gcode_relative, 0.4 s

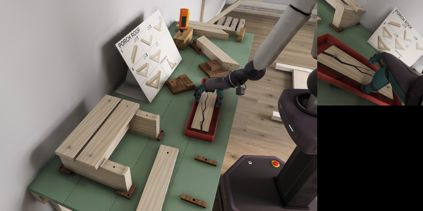R 432 -98 47, 16 -5 -99, 94 -29 17, 77, tips 15 -1 124, 24 88 126, 7 95 126, -10 43 56, -22 42 51. Base. Camera 608 679 721, 3 -74 -67, -100 -5 0

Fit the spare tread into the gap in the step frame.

G91 G1 X18.3 Y39.6 Z31.8 A0.3 B0.3 C0.0 S87.9
M100 (thumb) -0.1 1.7 1.2
M100 (index) 0.0 9.5 0.0
M100 (middle) -1.0 -2.1 0.1
M100 (ring) 0.2 -2.9 8.1
M100 (little) 0.5 -1.7 5.6
